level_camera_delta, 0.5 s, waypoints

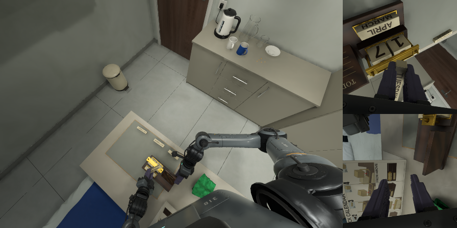R 37 788 -91, -40 67 -62, 20 73 65, 38. L -132 839 -63, 10 75 65, -48 -54 69, 17. Base. Camera 989, 0 93 36, 100 0 0

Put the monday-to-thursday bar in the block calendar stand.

R499500501 L580480465513564523494 B500500500
